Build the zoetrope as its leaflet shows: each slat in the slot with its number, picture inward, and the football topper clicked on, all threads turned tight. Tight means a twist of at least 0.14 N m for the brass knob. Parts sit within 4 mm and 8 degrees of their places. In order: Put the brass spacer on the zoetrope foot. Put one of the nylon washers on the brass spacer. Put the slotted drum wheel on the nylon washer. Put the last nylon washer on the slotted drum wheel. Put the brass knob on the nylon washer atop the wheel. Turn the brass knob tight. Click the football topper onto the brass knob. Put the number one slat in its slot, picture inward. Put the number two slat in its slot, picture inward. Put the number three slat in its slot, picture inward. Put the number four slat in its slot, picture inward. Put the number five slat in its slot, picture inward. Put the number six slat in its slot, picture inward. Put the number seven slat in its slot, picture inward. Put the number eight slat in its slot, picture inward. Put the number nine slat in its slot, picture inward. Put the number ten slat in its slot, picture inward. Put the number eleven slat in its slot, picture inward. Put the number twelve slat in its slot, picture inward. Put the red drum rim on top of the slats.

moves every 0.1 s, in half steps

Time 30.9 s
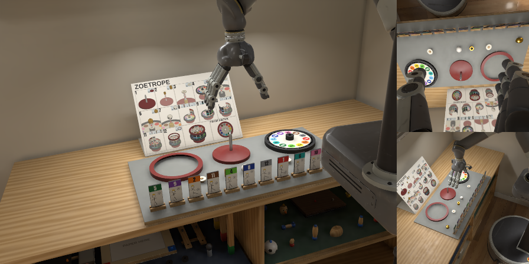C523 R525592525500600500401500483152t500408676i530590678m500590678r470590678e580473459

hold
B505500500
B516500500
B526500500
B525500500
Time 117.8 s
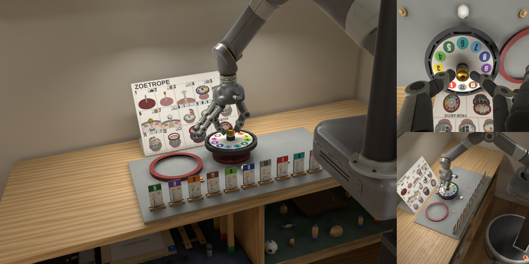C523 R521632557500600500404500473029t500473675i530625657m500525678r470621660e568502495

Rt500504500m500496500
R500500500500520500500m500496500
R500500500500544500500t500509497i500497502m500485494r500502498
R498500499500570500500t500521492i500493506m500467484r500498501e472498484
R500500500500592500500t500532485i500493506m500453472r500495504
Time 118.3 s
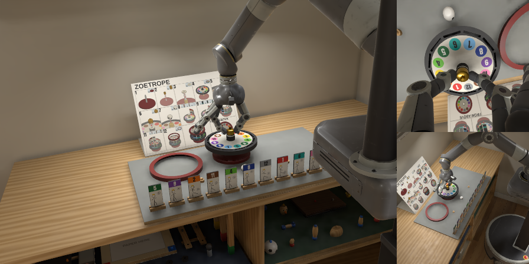C523 R521633557500600500401500512021t500476675i530620660m500520677r470618663e565502493

R500498500500600500500t500531485i500492506m500455473r500493505
R500496500500600500500t500532484i500492506m500454473r500495504
R500496500500600500500t500530485i500492506m500455474r500497502
R500496500500602500500t500530486i500492505r500499501
R500496500500602500500i500492505m500456475
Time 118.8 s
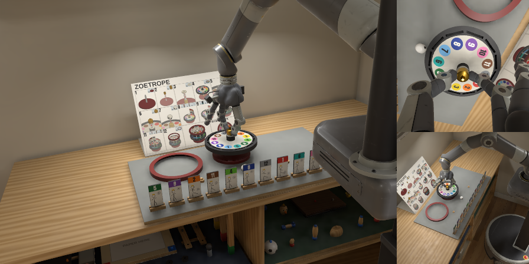C523 R521633557500600500456500590020t500477675i530608669m500520677r470609669e557502488

R500496500500600500500i500492505r500498501
R500496500500600500500i500492505
R500496500501602498500
R502496501501602498500i500496502r500496502
R503496500500600500500
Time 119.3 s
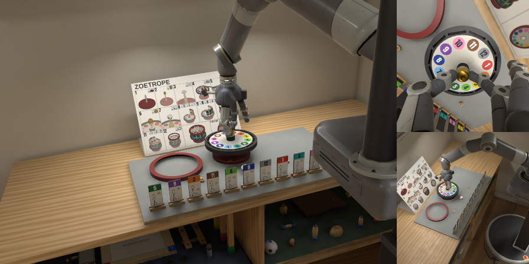C523 R521633557500600500550500587020t500477675i530599675m500520677r470605672e548504483

R503496500500602500500t500529486i500498500r500495503e464514474
R503496500500602500500i500498501r500495503
R501496498500600500500i500497501m500457476
R501496498500600500500
R501496498500602500500
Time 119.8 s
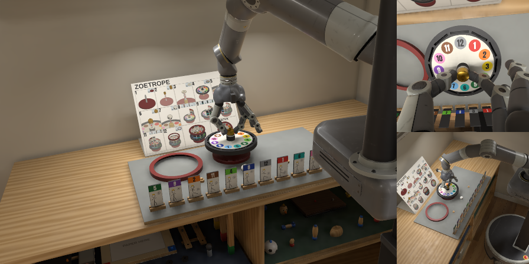C523 R521633557500600500600500506020t500477675i530595676m500520677r470600675e538509476

R501496498500602500500
R501496498500602500500
R501496498500598500500t500524490m500464482
R501496498500580500500t500509497m500485495
R501496498500558500500t500499500m500501500
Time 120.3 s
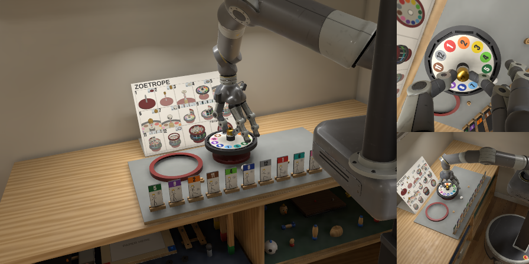C523 R521633557500600500568500427022t500476675i530595676m500521677r470600675e531515471

R501498498500532500500t500498500m500502500
R501498498501510498500t500498500m500503500
Rt500497500m500503500
hold
Rt500498499
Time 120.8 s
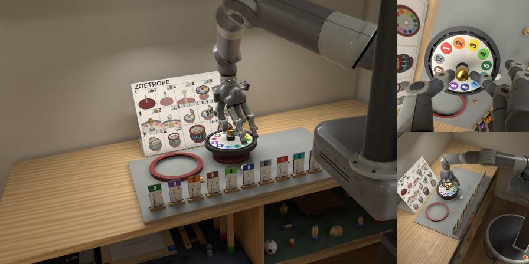C523 R521632556500600500561500421030t500472675i530595676m500525678r470600675e529516470

R500500500500498500500t500499500i500507497m500502500r500506497
R500500500500480500500t500499500i500516491m500502500r500514491
R500500500500458500500t500499501i500517490m500502500r500517488
R503500500500432500500t500499501i500516489r500514490
R503500500499412502500i500514490m500502500r500512491
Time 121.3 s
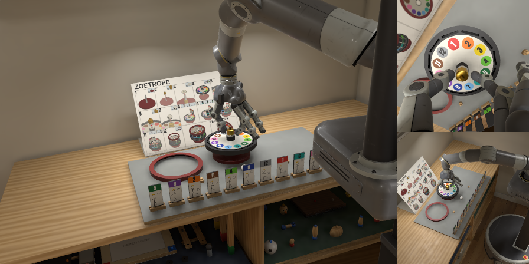C523 R521633556500600500588500452034t500470676i530614665m500527678r470618663e532514471

R502500501499404502500t500499500i500511492r500508493
R499500502500402500500i500508494
R499498502500400500500r500504497e525482517
R500498500500400500500
R500500500500402500500
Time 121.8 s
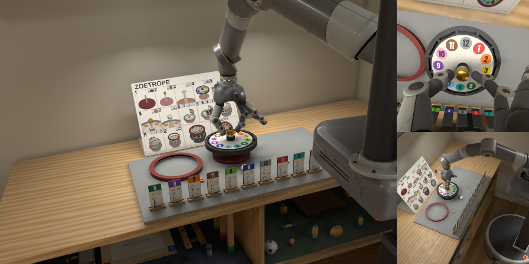C523 R521633557500600500590500544036t500469676i530625657m500529678r470624658e540508477

R500500500500402500500
R500498500500402500500
R500500500500402500500
R500500500500400500500
R500498500500402500500
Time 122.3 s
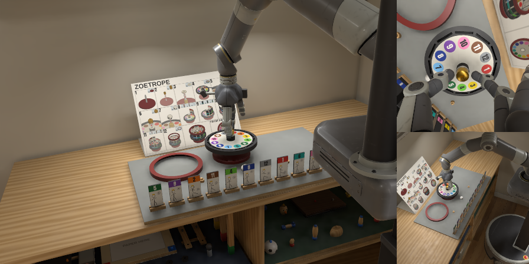C523 R521633557500600501514499599036t500469676i530625657m500529678r470625656e549503483

R500500500500402500500
R500500500498402499500
R500498500498402499500
R498498499499402502500
R498500499499402502500
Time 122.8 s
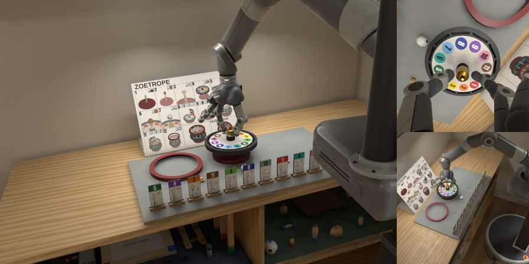C523 R521632557500600500427500568036t500469676i530625657m500529678r470625656e558502489

R500502500500404500500t500503500m500497500
R500500500500420500500t500505500m500496500
R501500498500442500500m500496500
R501500498500470500500t500504500m500496500
R500500500500494500500t500504500m500496500
